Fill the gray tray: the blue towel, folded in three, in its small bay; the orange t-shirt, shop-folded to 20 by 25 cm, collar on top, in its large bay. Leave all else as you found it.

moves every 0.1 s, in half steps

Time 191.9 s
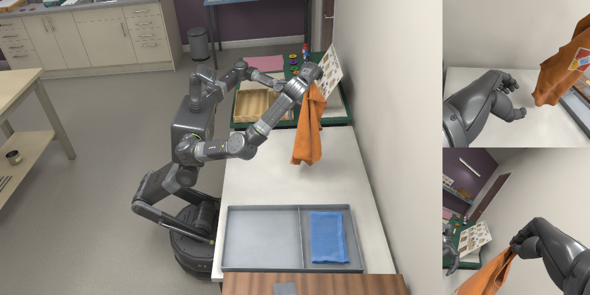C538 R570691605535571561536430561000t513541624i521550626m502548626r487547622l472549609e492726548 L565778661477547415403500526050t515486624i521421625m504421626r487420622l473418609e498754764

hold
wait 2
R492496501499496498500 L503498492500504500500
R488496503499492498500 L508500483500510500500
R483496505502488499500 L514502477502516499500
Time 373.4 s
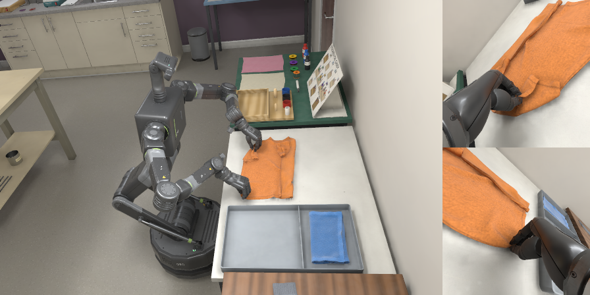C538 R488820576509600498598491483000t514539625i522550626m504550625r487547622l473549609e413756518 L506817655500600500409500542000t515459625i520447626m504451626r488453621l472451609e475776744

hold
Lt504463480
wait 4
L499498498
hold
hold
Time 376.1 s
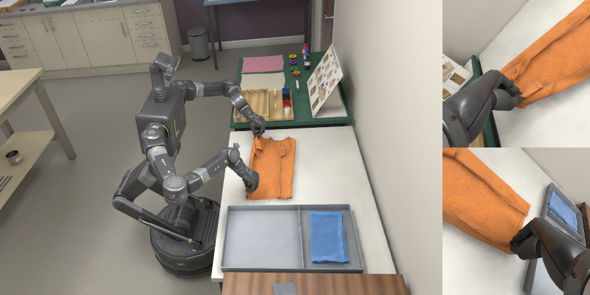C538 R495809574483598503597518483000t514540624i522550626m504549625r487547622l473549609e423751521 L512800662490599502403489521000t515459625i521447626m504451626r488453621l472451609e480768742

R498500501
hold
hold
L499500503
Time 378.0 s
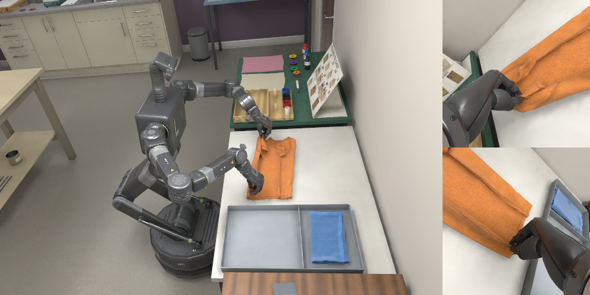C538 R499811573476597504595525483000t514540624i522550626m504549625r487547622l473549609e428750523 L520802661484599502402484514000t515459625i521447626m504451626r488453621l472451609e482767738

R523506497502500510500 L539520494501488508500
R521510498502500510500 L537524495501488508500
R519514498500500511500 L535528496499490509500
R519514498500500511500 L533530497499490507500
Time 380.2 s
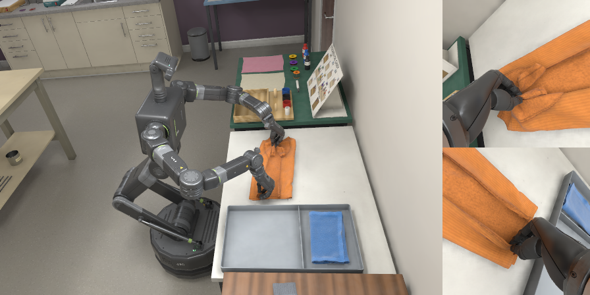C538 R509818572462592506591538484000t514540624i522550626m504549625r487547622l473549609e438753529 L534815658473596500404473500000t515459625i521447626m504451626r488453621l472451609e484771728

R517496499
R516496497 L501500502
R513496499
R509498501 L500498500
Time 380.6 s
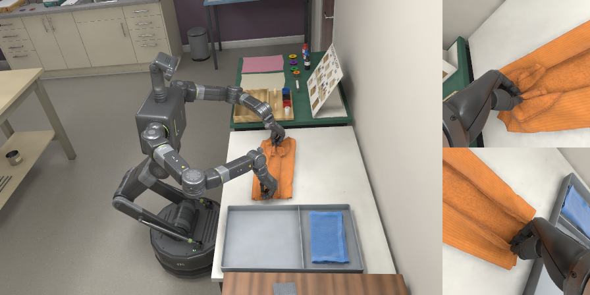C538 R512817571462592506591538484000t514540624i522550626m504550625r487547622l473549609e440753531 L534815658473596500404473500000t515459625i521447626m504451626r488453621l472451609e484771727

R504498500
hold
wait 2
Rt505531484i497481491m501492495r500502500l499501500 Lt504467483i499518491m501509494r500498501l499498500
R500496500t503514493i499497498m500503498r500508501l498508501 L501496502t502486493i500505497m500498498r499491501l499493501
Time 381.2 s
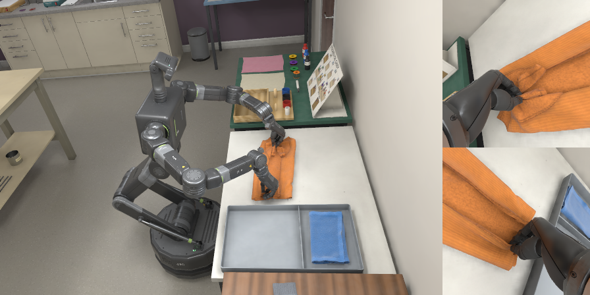C538 R513817571462592506591538484000t514540624i522550626m504550625r487548622l473549609e441754531 L534815658473596500404473500000t515459625i520446626m505451626r488452621l472451609e485771727

R503494501t501494499i499511500m500515501r499516501l499515501 L501494502t500509499i501488501m499486500r500484501l499482501
R504494500t501486500i499515500m500513500r500520501l500515500 L503492501t499518500i501490499m499484500r500482500l500480500
R503494501t501482502i499518500m500514501r500513500 L502492499t498521501i501485499m500486499l501488499
R503492501t500488501i500510499m500507500r501506499l501507499 L502492499t499512500i501492499m500491499r500492499l501493499
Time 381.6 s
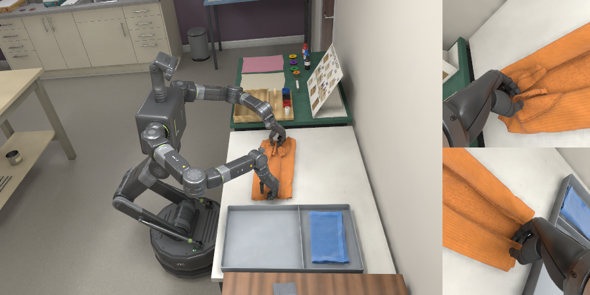C538 R514817571462592506591538484020t515529624i521565626m504564625r487567623l472565610e441753532 L535815658473596500404473500023t515472624i520435625m504435625r487434622l472431610e485771727

R504490500t500496500i500502499 L503492501t500504500i501496500
R506490499i500498500 L504490500r500498500
R506488499t500501500e506492504 L506486499t500499500
R507484501500500496500m500499500l500501500e503488501 L506484499501502497500t500499500
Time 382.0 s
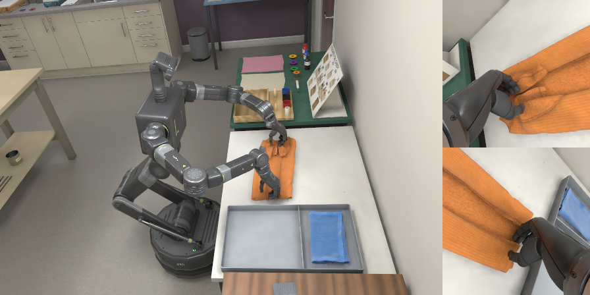C538 R515816571462592506591538484027t515525624i521568625m504568625r488568622l472569609e442753532 L536813658473596500404473500031t515477624i521431625m504430625r487430622l472429609e485770726

R508474503500500489500 L505476502501508491500
R508464503497500484500 L506470504499514487500
R506456504496500480500 L505458507498516486500
R506450508496498480500 L502452506498518486500e500478522
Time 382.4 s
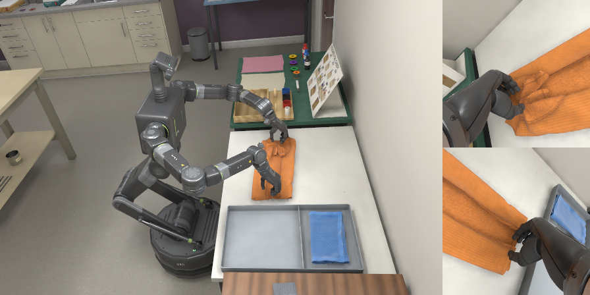C538 R517811571470595505594531484026t515526624i521567626m504567625r488568622l472570609e440750531 L538809658478598501403478506030t515476624i521431625m504430625r487430622l472429609e485768728

R505444513496496480500 L501444506498522486500e502474525
R504438520497494482500 L498442505497526488500e500474526
R503430527499492483500 L496434506495530489500
R506418534499492483500 L492424506495530489500
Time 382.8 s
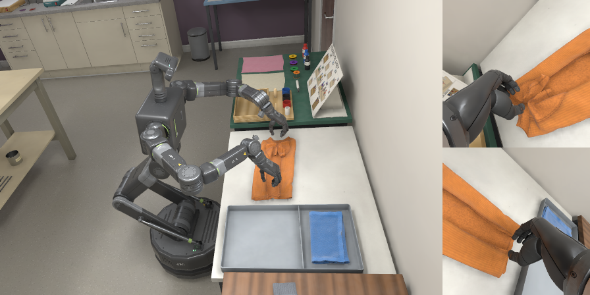C538 R519798574484599502598516487026t515526624i521567626m504567625r488568622l472570609e438747529 L538796659488599502404488524030t515476624i521431625m504430625r487430622l472429609e485763733

R505414541497492484500e506468504 L488416507498530490500
R505414543497492484500e513466510 L488418507498528490500
R502440530 L491444504498520494500
R499474513500498496500 L496476502
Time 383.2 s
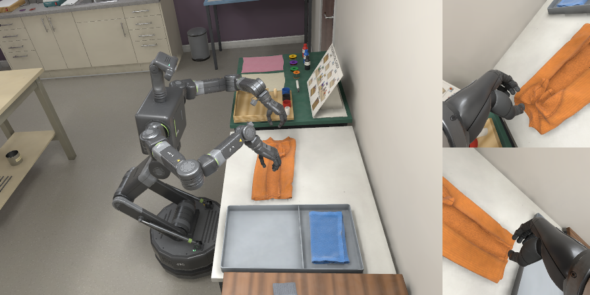C538 R520783581494600500599506492026t515526624i521567626m504567625r488568622l472570609e440741530 L537782660495600502409495542030t515476624i521431625m504430625r487430622l472429609e485757737

hold
hold
hold
hold
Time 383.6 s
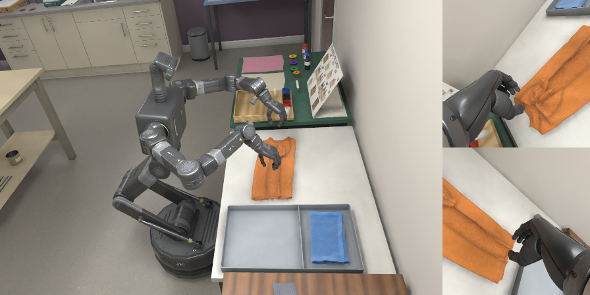C538 R520783581494600501599506492026t515526624i521567626m504567625r488568622l472570609e440741530 L537782660495600502410495542030t515476624i521431625m504430625r487430622l472429609e485757737

L497498503
hold
R499498503 L498498505 B500499500
R499498507 L498498505 B501498499
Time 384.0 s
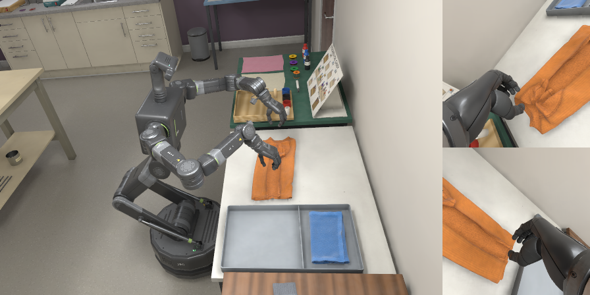C538 R520783582494600501599506492026t515526624i521567626m504567625r488568622l472570609e440741530 L537782660495600502410495542030t515476624i521431625m504430625r487430622l472429609e485757738

R497498508 L497498508 B501497499
R498498510 L497498508 B501497499
R498498512 L497498512 B501496499
R497496514 L496496515500498500500 B502495499
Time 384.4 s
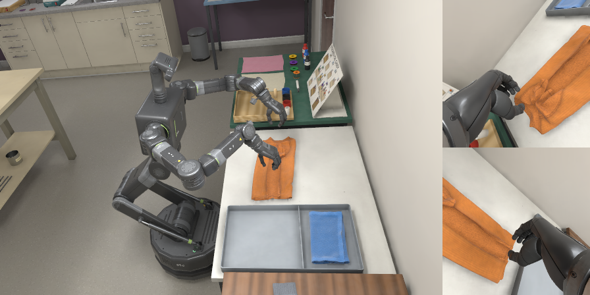C538 R520783582494600501599506491026t515526624i521567626m504567625r488568622l472570609e441741529 L537782660495600502410495543030t515476624i521431625m504430625r487430622l472429609e485757737

R498496516 L494498518 B502495498
R498498516500498500500 L494498518 B503494498
R498498520 L495498519 B503493498
R497498523 L496496521 B503493498
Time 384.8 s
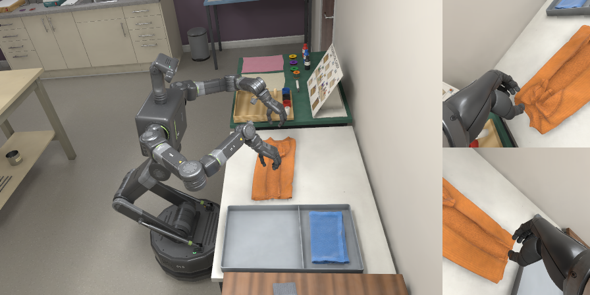C538 R521783581494600501599506492026t515526624i521567626m504567625r488568622l472570609e442741527 L537782660495600502410494542030t515476624i521431625m504430625r487430622l472429609e484757737

R497498523 L494498522 B503493497
R496496526 L492498527499498498500 B503492497
R496498526500498500500 L493498529 B504491498
R497498528 L493498529 B504490497
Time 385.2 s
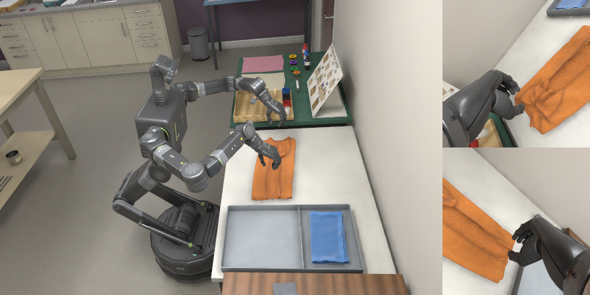C538 R520783582494600500599506492026t515526624i521567626m504567625r488568622l472570609e445741525 L537782660496600502409495542030t515476624i521431625m504430625r487430622l472429609e483757737

R497498529 L493498529 B504489497
R496498532 L494498531503498501500 B504489496
R494498533500498500500 L493496534 B505489497
R497498534e518492516 L492498536500498500500 B505488496
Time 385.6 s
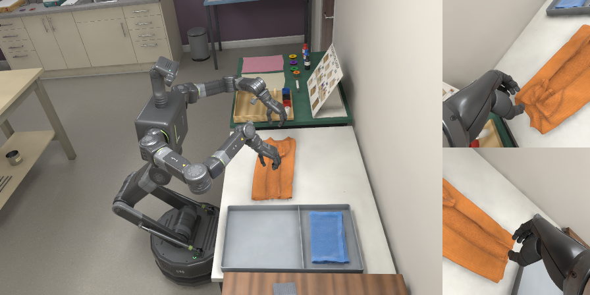C538 R520783582494600501599506491026t515526624i521567626m504567625r488568622l472570609e448741523 L537782660495600503410495542030t515476624i521431625m504430625r487430622l472429609e483757736

R498498536500498500500 L492498538 B505487496
R496498536 L492498536500498500500 B505487496
R494498537500498500500 L490496539 B505487496
R495498539 L489498541500498500500 B505486496
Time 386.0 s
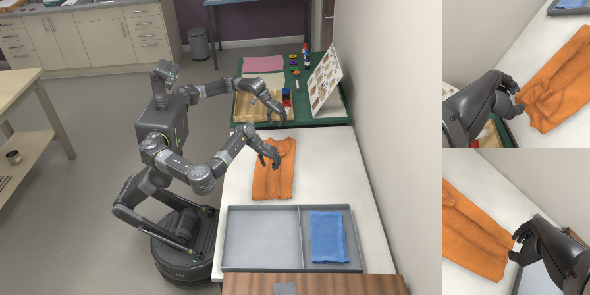C538 R520783582494600500599506491026t515526624i521567626m504567625r488568622l472570609e451740520 L537782660495600502409495542030t515476624i521431625m504430625r487430622l472429609e481757735

R496498541500498500500 L489498541500498500500 B506486496
R497498543499498498500 L489498541 B506486495
R496498541500498500500 L491498541500498500500 B506486495
R495498544500498500500 L491498545500498500500e471488534 B506485495
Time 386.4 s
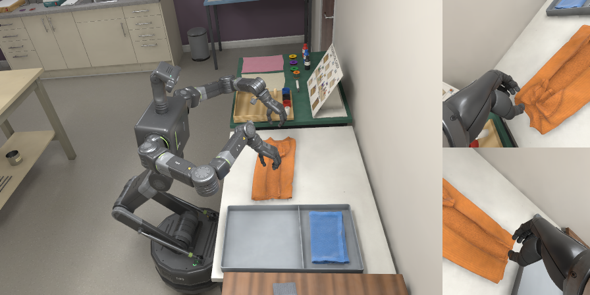C538 R520783582494600500599506491026t515526624i521567626m504567625r488568622l472570609e455740517 L537782660495600502410495542030t515476624i521431625m504430625r487430622l472429609e478757734

R495496544 L491496545 B506484496
R495498544500496500500 L489496546500498500500 B506484495
R495498544 L489498546 B506484495
R495498545e521494530 L489498546500498500500 B507484495
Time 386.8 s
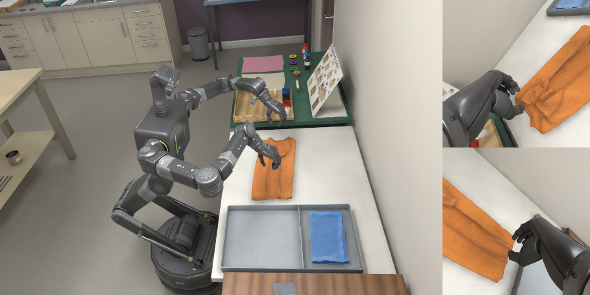C538 R520783582494600500599506491026t515526624i521567626m504567625r488568622l472570609e459739515 L537782660496600502410495543030t515476624i521431625m504430625r487430622l472429609e474755732

R496498547502498499500e523494534 L489498546 B507484495
R497498545e520492531 L490496548500496500500 B507484495
R495498545500498500500e520496531 L489498546 B506484495
R494496546499498498500 L488496549 B506483495
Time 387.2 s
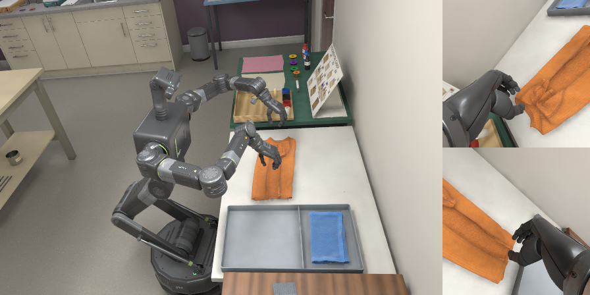C538 R521783582494600500599506491026t515526624i521567626m504567625r488568622l472570609e463738513 L537782660495600502409495542030t515476624i521431625m504430625r487430622l472429609e470752730

R494498546 L488498549500498500500 B506483494
R495498545500498500500 L490496548 B507483494
R497498545500496500500 L489498546 B507484495
R497498549 L491498550502498499500 B507483495
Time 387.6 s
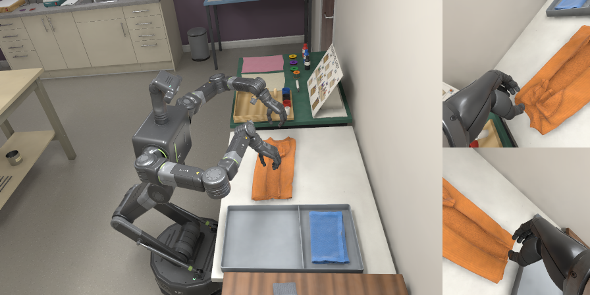C538 R521783582494600500599506491026t515526624i521567626m504567625r488568622l472570609e466738511 L537782660495600502410495543030t515476624i521431625m504430625r487430622l472429609e465750726

R494498548 L490496548 B506483495
R494498546502498499500 L489496546500498500500 B506484495
R493498544 L487496545500496500500 B506484495
R495498545500498500500 L490498548 B507484495
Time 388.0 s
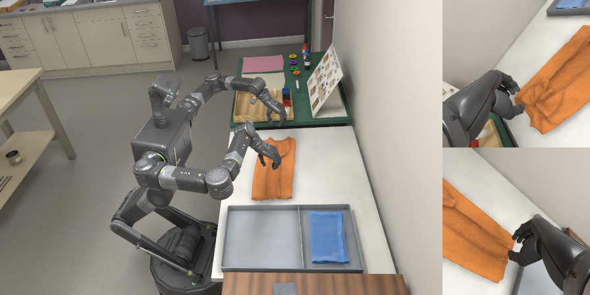C538 R520783582494600500599506491026t515526624i521567626m504567625r488568622l472570609e469738510 L537782660496600502409495542030t515476624i521431625m504430625r487430622l472429609e460747722

R495498545500498500500e515492539 L491498545 B507484495
R497498543 L490498543501498502500 B506485495
R496498541500498500500 L488498544 B506485495
R494496542500498500500 L488496544500498500500 B506485496
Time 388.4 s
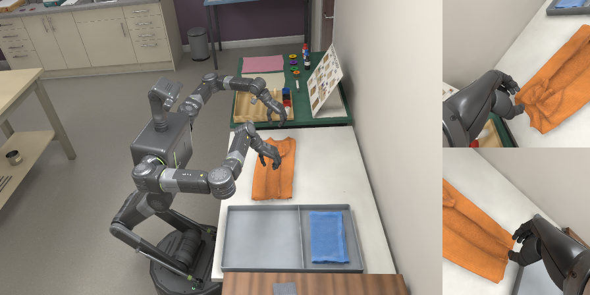C538 R521783582494600500599506491026t515526624i521567626m504567625r488568622l472570609e471737509 L537782660495600502410495543030t515476624i521431625m504430625r487430622l472429609e456743717

R496496541 L490496543 B506485496
R495498539500498500500 L491498541500498500500 B505486496
R495498539 L491498541 B505486495
R495498539500498500500 L490498539500498500500 B505486495
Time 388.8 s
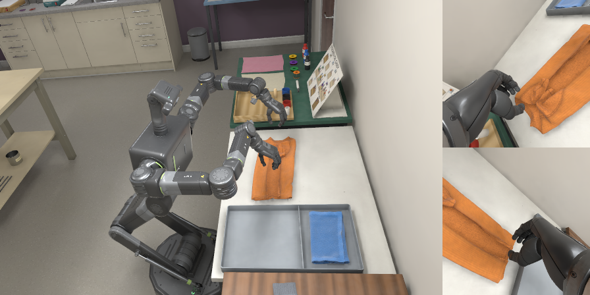C538 R520783582494600500599506491026t515526624i521567626m504567625r488568622l472570609e472737509 L537782660495600502410495543030t515476624i521431625m504430625r487430622l472429609e452740712

R496498536502498499500 L492496536 B506487496
R495498535502498499500 L492496536500498500500 B505487496
R497498534 L493496534500498500500 B505488496
R496498532499498498500 L490498533 B505489496
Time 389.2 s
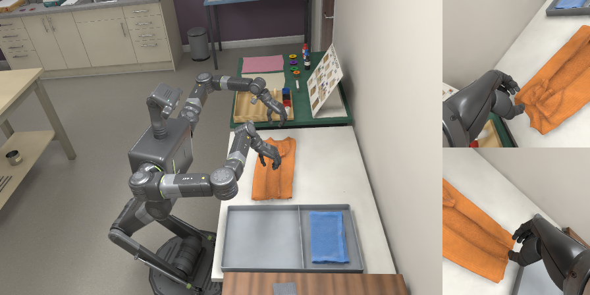C538 R521783582494600501599506491026t515526624i521567626m504567625r488568622l472570609e473737508 L537782660495600502410495543030t515476624i521431625m504430625r487430622l472429609e449737707

R496496532e504494531 L491496534502498499500 B505489497
R497498529500498500500e504492529 L494498531 B504489497
R496498526 L492496527500498500500 B504490497
R495498524500498500500 L493496525 B503491497
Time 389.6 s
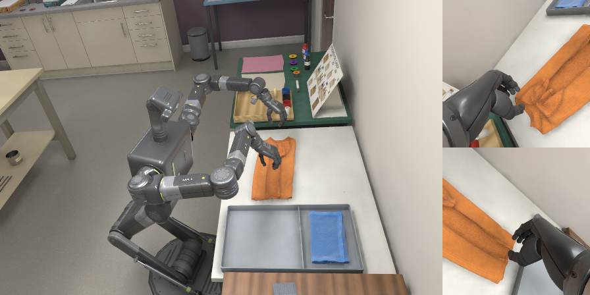C538 R521783582494600500599506491026t515526624i521567626m504567625r488568622l472570609e474736508 L537782660495600502410495543030t515476624i521431625m504430625r487430622l472429609e447735702

R495498524 L493498525500498500500 B503491497
R495498524 L493498525 B503491498
R496496521 L493496520 B503492498
R499498518 L496496517 B503494498
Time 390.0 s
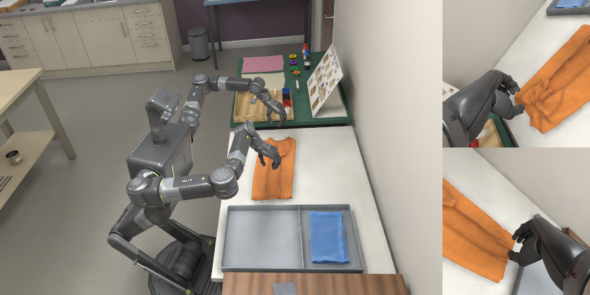C538 R520783582494600500599506491026t515526624i521567626m504567625r488568622l472570609e474736508 L537782660495600502410495543030t515476624i521431625m504430625r487430622l472429609e445733698

R498498516500498500500 L496498517 B503494498
R498498516 L496498517500498500500 B503494498
R497498512 L495498513 B502495498
R496498510 L495496509 B501496499
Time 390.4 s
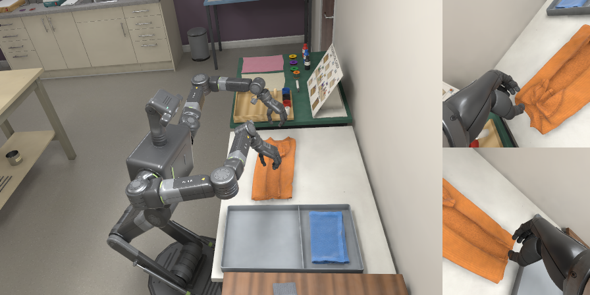C538 R521783582494600500599506491026t515526624i521567626m504567625r488568622l472570609e474736508 L537782660495600502410494542030t515476624i521431625m504430625r487430622l472429609e445733695

R498498510 L496496510 B501497499
R497498508 L498496510 B501497499
R499498503 L498498505
R498498501 L498498501 B501499500
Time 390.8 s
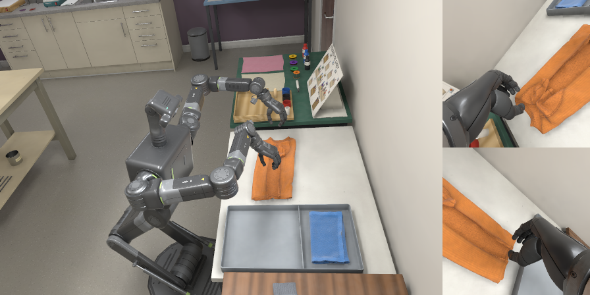C538 R520783582494600500599506491026t515526624i521567626m504567625r488568622l472570609e473737508 L537782661495600502410495542030t515476624i521431625m504430625r487430622l472429609e444732694

hold
R498498501
hold
hold
hold
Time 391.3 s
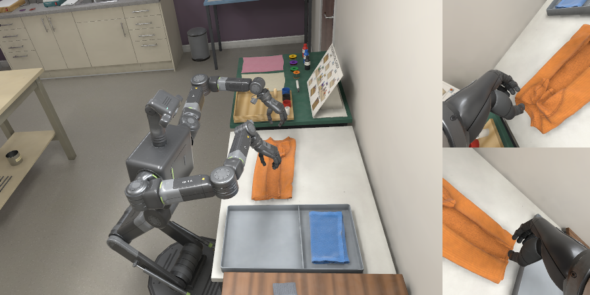C538 R521783582494600500599506491026t515526624i521567626m504567625r488568622l472570609e474737508 L537782661495600502410495542030t515476624i521431625m504430625r487430622l472429609e444732694

R491500493499498498500t500498500i500502500m500502500r500502500l500502500 L501498478
R483504490501496497500 L507498456
R471510484501494497500m500502500r500501500 L512500425
R466514482500492496500 L515502407
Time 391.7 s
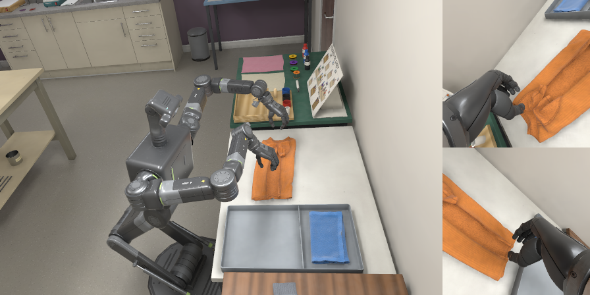C538 R517784581495600500600505494030t515524624i521569626m504569625r488570622l472572609e474737505 L539782651495600502410494542030t515476624i521431625m504430625r487430622l472429609e448734693

R464516481499492494500 L515504398
R466516482499492494500 L513504399501500502500
R467516484500492496500 L511506399
R468518486500490496500 L510508400
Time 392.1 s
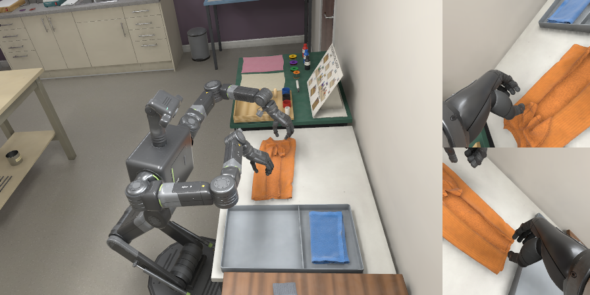C538 R511788577500600500600500500030t515524624i521569626m504569625r488570622l472572609e473739499 L542784631494600503410493542030t515476624i521431625m504430625r487430622l472429609e461741690

R470518485500490496500 L508510401
R472520486500492496500 L505510400
R476520489499492494500 L501512402
R476520491499492494500 L500514404
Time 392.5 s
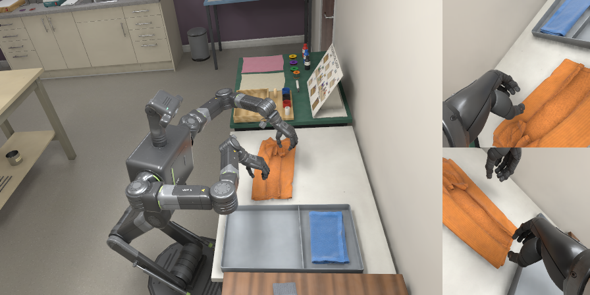C538 R506792575504600500600496506030t515524624i521569626m504569625r488570622l472572609e473741494 L543786612494600503410493542030t515476624i521431625m504430625r487430622l472429609e474750683

R479520492500492496500 L499516405e561532450
R480520493500494496500e498524490 L498516408
R482522493e499534492 L496522408500500500500
R482524494500500496500e498538494 L494530409
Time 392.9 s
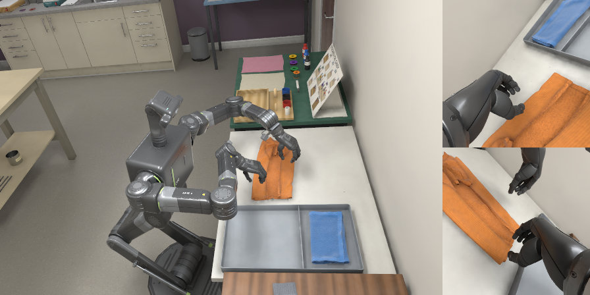C538 R503797574506600500599494509030t515524624i521569626m504569625r488570622l472572609e472746491 L543791594494600503410493542030t515476624i521431625m504430625r487430622l472429609e486757672

R485526496502500495500e497540497 L494538409501500502500
R485526496e496536495 L492542410
R487528495501500497500e496536495 L490548411
R490526496500500496500e496538500 L490548415
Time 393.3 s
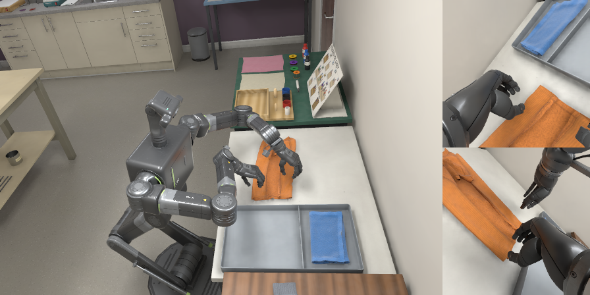C538 R501802573508600501599491509030t515524624i521569626m504569625r488570622l472572609e471753490 L542798578493600503410492542030t515476624i521431625m504430625r487430622l472429609e495764659

R493522499e494538501 L492542430
R495516498e494532502 L491530447
R497508499e496518502 L495514472
hold
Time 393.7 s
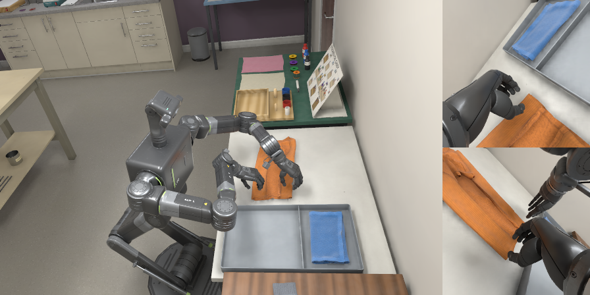C538 R500806573510600501599490509030t515524624i521569626m504569625r488570622l472572609e470759490 L541806567493600503410492542030t515476624i521431625m504430625r487430622l472429609e499769651

hold
hold
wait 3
R496498495 L497496497
hold
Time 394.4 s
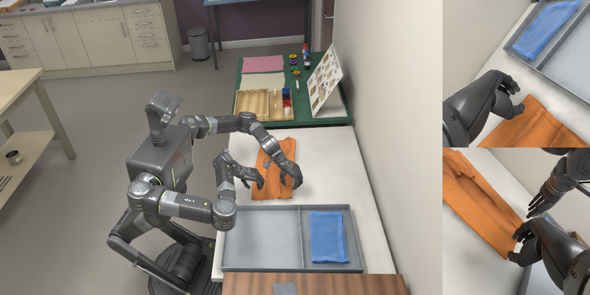C538 R500806573510600501599490509030t515524624i521569626m504569625r488570622l472572609e470759490 L541805567493600503410492542030t515476624i521431625m504430625r487430622l472429609e499769651

hold
hold
R497520499e494530502 L498522501
R498544501e486558502 L499544503
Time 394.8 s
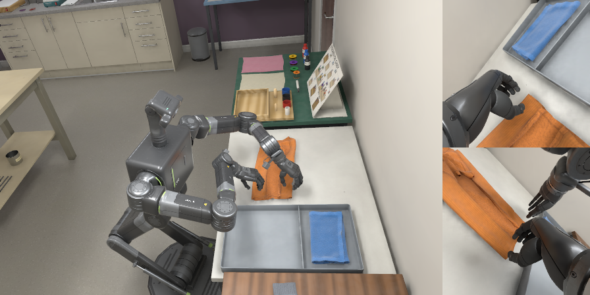C538 R500806572510599501599490509030t515524624i521569626m504569625r488570622l472572609e470761490 L541805567493600503410492542030t515476624i521431625m504430625r487430622l472429609e499770651

R498560501e479574502 L500560504
R500554500e477566503 L502552504
R497536499499500498500e486546502 L499536503
L498514501
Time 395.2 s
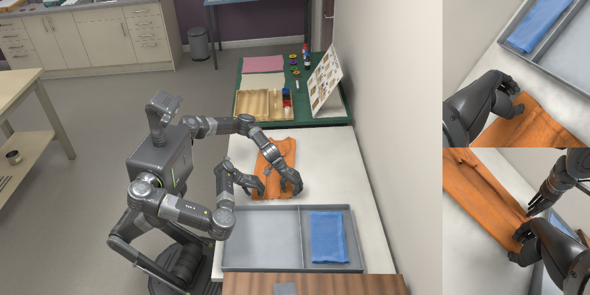C538 R500817573510600501599490509030t515524624i521569626m504569625r488570622l472572609e466773490 L542817568493600503410492542030t515476624i521431625m504430625r487430622l472429609e497773652

hold
hold
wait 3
R497500499 L497498499
R497504499 L497502499
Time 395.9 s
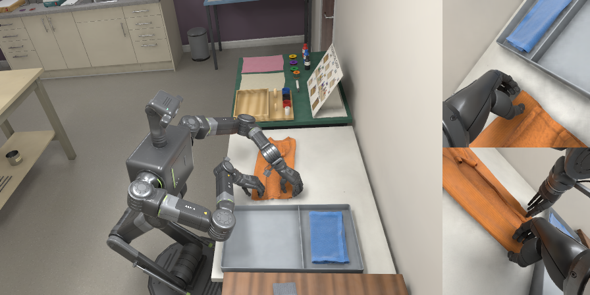C538 R500818573510599501599490509030t515524624i521569626m504569625r488570622l472572609e466774490 L542818568493600503410492542030t515476624i521431625m504430625r487430622l472429609e497774652

R499508498 L497508499
R499510498 L498510501
R499510498 L498508501
R497510499 L498508501
